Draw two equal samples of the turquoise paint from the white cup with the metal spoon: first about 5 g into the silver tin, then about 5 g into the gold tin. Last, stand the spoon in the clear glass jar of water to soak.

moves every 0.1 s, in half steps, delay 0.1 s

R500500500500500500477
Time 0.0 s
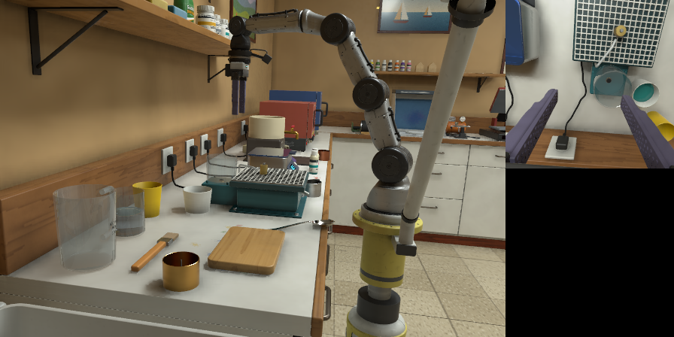C511 R490519559500600500481500402080e554461524

R502502494500504500500
R504504486500510500500
R510508470500518500500
R517514451500530500500
R525522430500542500500
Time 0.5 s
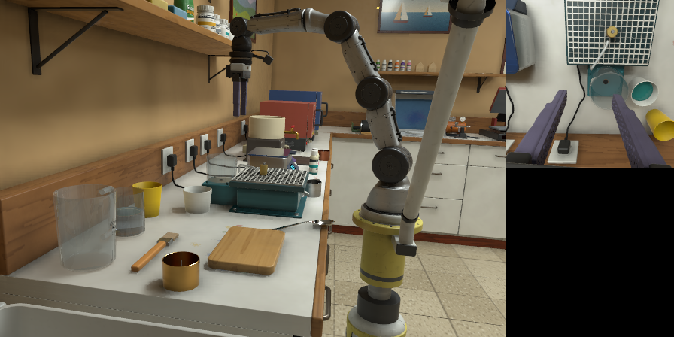C511 R492520554500600500471500404057e556459522

R532530413500550500500
R536534404500552500500
R539538403498554499500
R536540404498556501500
R534540406498556499500
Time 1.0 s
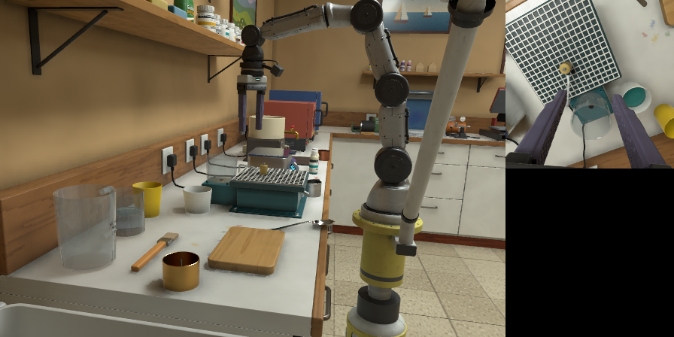C511 R501529530500600500430500428057e569454511

R533540407498556499500
R532542411500558500500
R529542417500558500500
R527542422498556499500
R526542428498556501500
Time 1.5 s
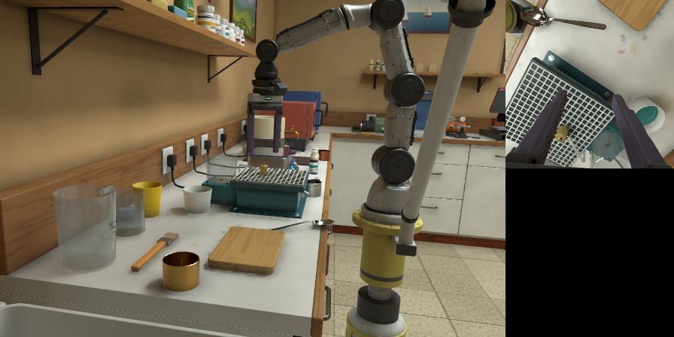C511 R509541506500600501404500474057e577453505

R526540434498558501500
R524540440498558499500
R525542447498556499500
R525542453498556499500
R525542459498558499500
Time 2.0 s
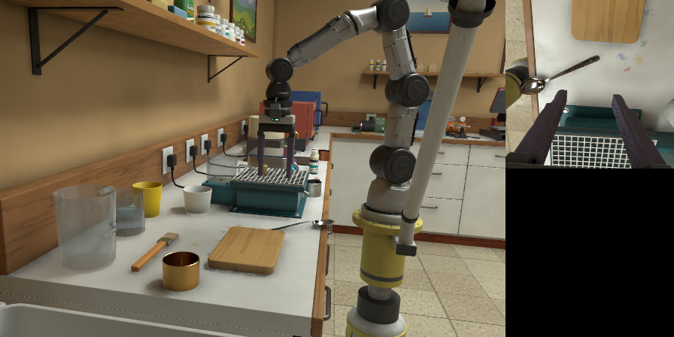C511 R516552489500600500403500526057e579454502

R526544466500558500500
R526544472499558502500
R528544481498556501500
R528544489498556499500
R521540497500550500500
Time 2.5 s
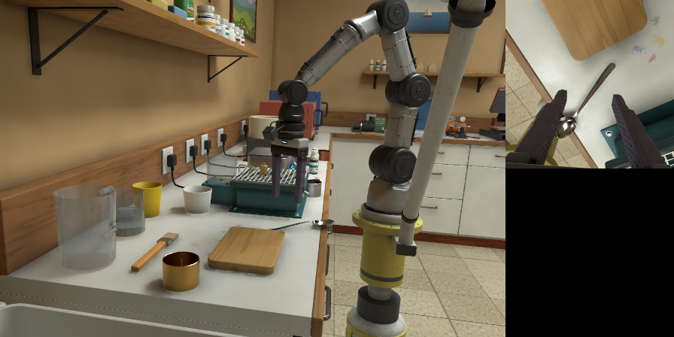C511 R524564482500600500431500572057e577455500

R514536504500540500500
R509528506500528500500
R505518505500518500500
R501510504500510500500
R499504502
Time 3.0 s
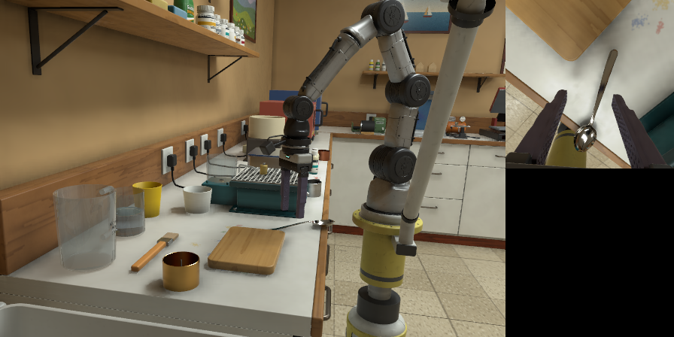C511 R527572483500600500454500589057e575457499

hold
hold
R501506502
R503516503
R503530505
R503538505
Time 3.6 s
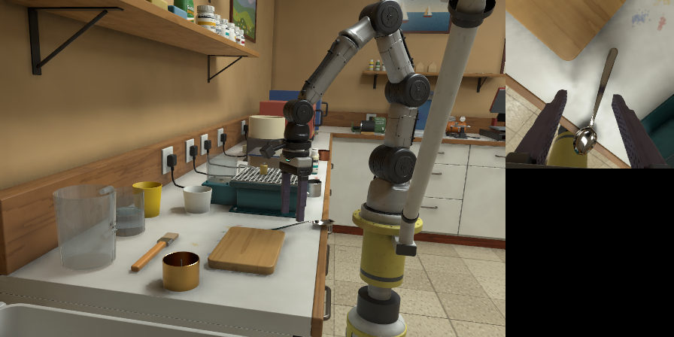C511 R527575483500600500455500589057e573457499

R503536503
R501530502
R500522500
R500514500
hold
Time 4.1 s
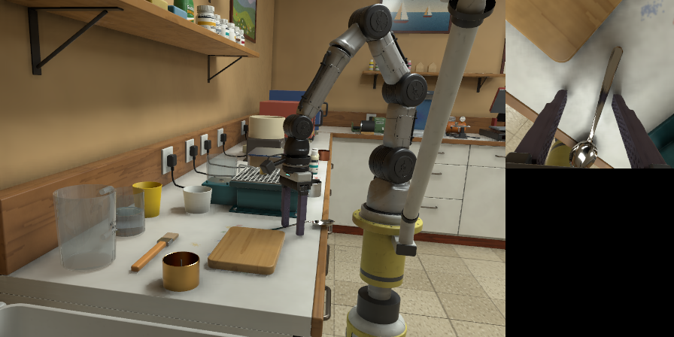C511 R527583484500600500455500589057e567460497

hold
hold
R500500500500500500460
R500500500500500500460
R500500500500500500460
R500500500500500500460
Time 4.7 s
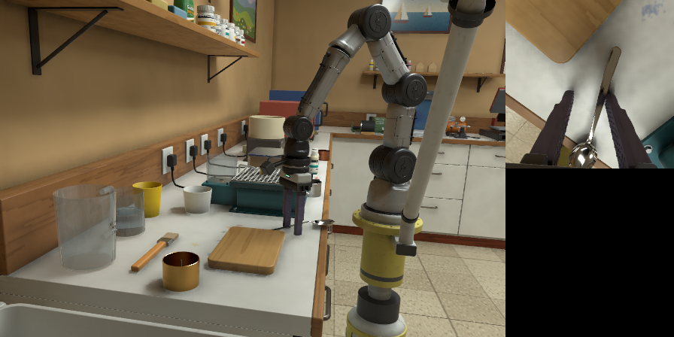C511 R527583484500600500455500589033e567460497

hold
hold
hold
hold
R500494500
R498482499
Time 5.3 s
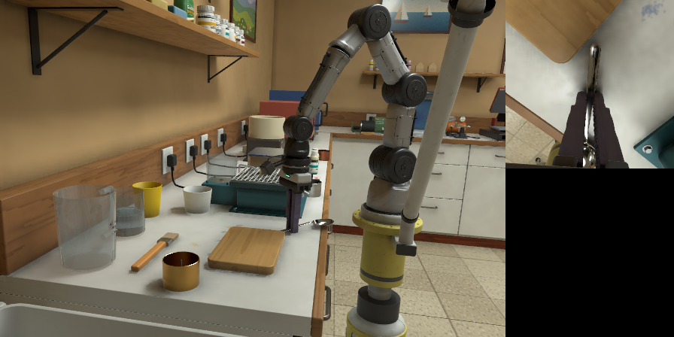C511 R527583484500600500455500589008e567460497

R490462499497498503500
R479438501497494505500
R458424503495490509500
R428422505492486512500
R408432510490482516500
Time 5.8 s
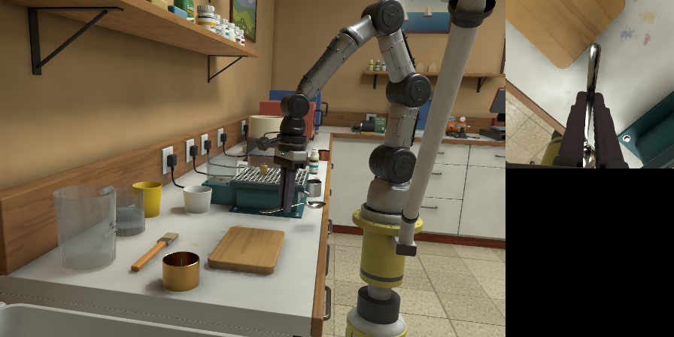C511 R520569484494600497450500587008e575456500

R397450514489480518500
R391464514489480518500
R390470516490482516500
R394472517488482515500
R400476517487482517500
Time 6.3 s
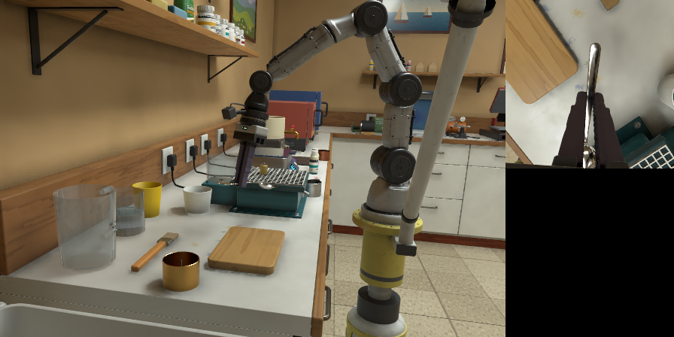C511 R492556488482597484435501576008e567457502

R415478514488482515500
R432480513490484514500
R452486510491488510500
R472492505494492507500
R485496500497496503500
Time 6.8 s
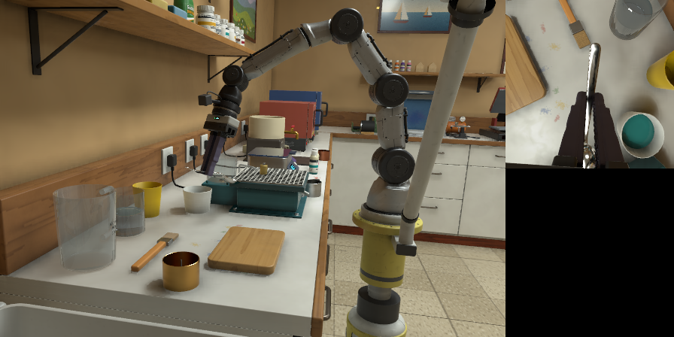C511 R473552491474592470425500566008e555461506

R496498501
hold
hold
hold
R490498506498500501500
R478496513497500503500
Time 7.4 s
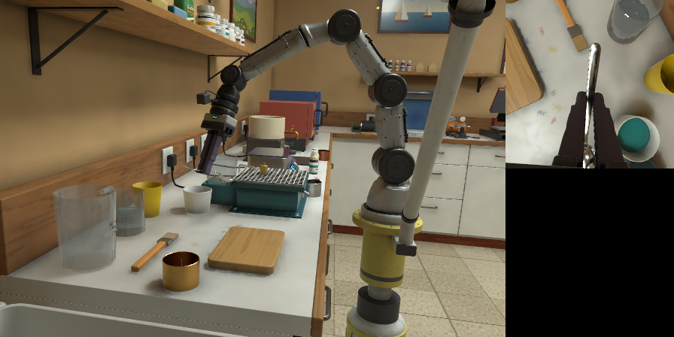C511 R472551491473591469424500565008e554461507

R460492524495500505500
R446488531492498506500
R438488537489498510500
R437492541488500513500
R450510538485500517500
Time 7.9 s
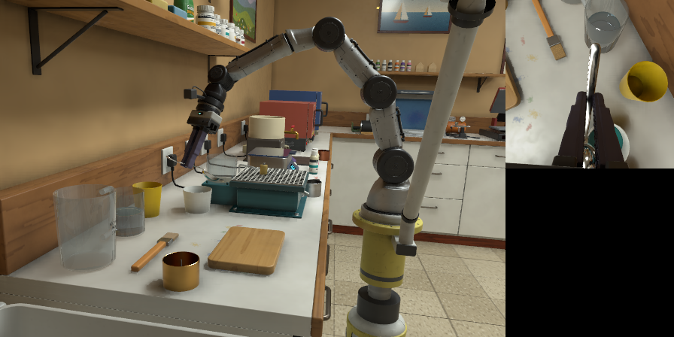C511 R459549499468587462424500565008e546465511

R464530532483500516500
R482544522486500513500
R496552514492500508500
R504550507497500505500
R505542503
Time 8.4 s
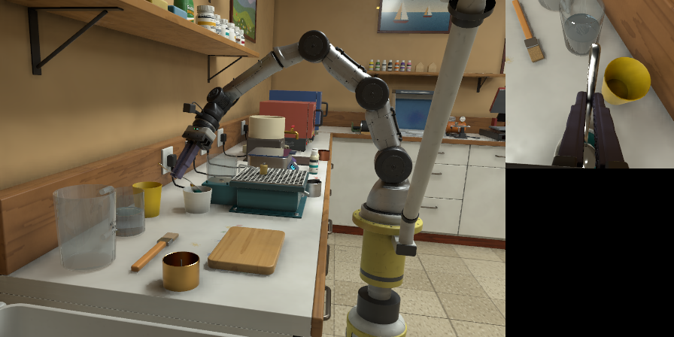C511 R452559506459578452424499564008e539472519

R503528503
R503518503
R499508502501500498500
hold
R499502498505500495500
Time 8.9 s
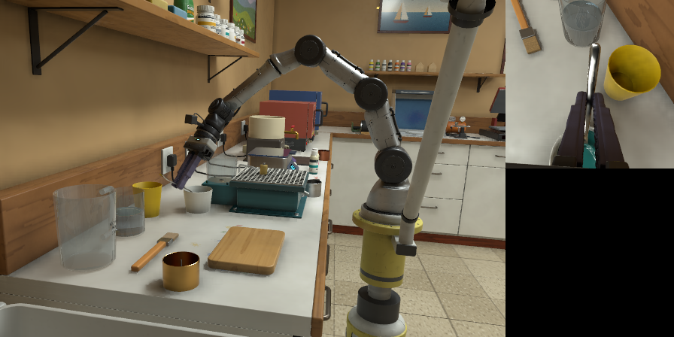C511 R453564506459578452424499564009e537475520

R497504495513500489500
R491508487527500476500
R486512482538500465500
R488514484545500463500
R492512492548500459500
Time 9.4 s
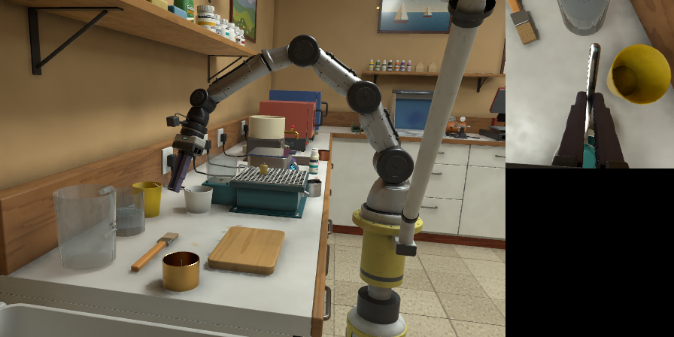C511 R451566503477593472423500564009e532476514

R495508497554500454500
R498498501540502467500
R499492504
hold
hold
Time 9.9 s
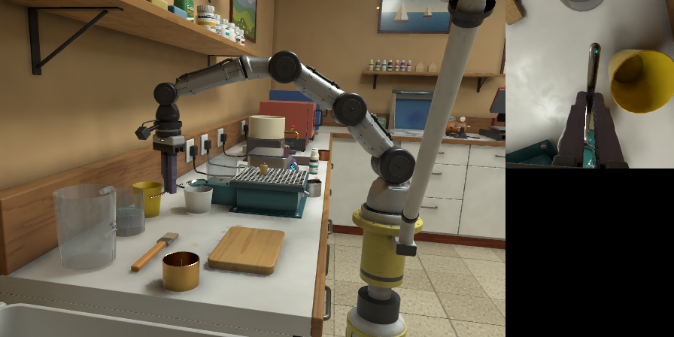C511 R450567503502600503424500565008e519486503

hold
hold
hold
hold
hold
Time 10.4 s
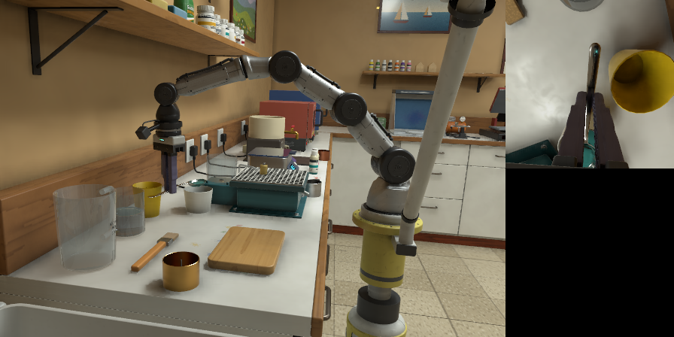C511 R450567503502600502424500565008e519486503

hold
hold
hold
hold
hold
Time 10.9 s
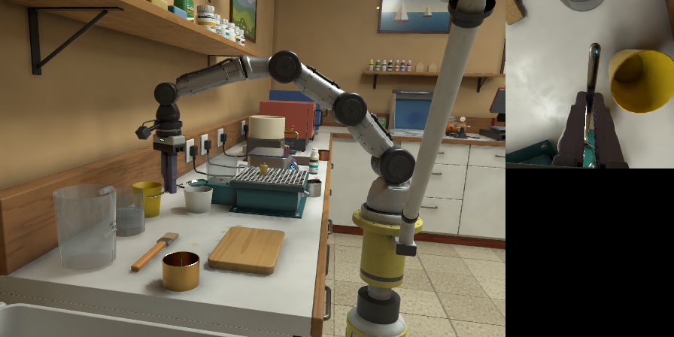C511 R450567503502600502424500564008e519486503

hold
hold
hold
hold
hold
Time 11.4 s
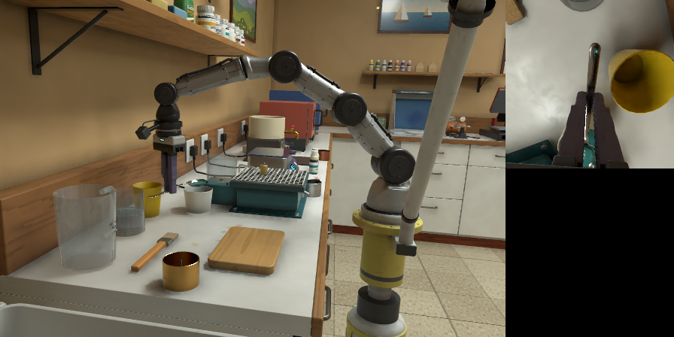C511 R450567503502600502424500564008e519486503

hold
hold
hold
hold
hold
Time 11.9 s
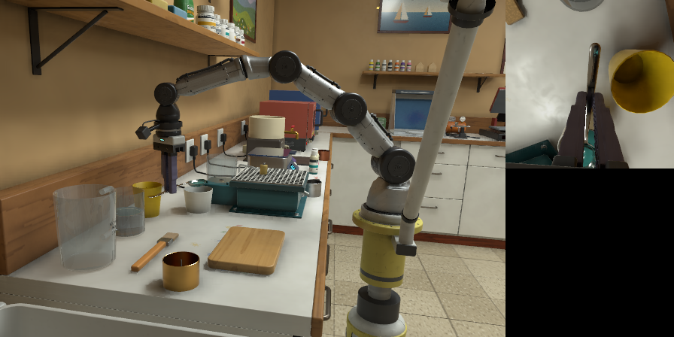C511 R450567503502600502424500564008e519486503

hold
hold
hold
hold
hold
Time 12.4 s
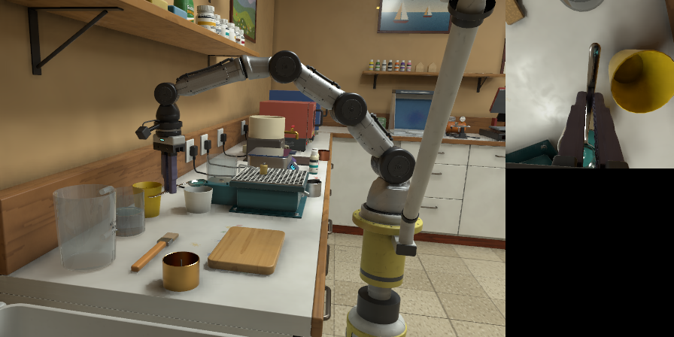C511 R450567503502600502424500564008e519486503

hold
hold
hold
hold
hold
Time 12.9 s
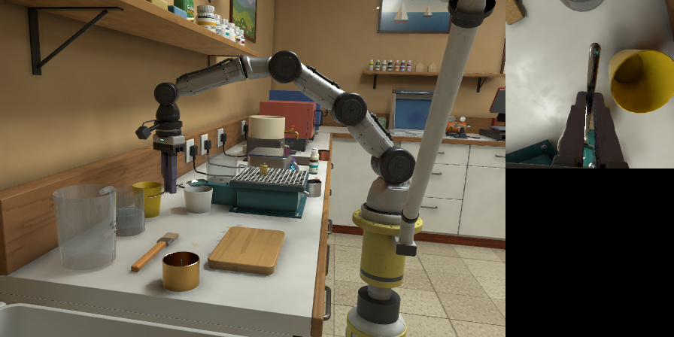C511 R450567503502600502424500564008e519486503

hold
hold
hold
hold
hold
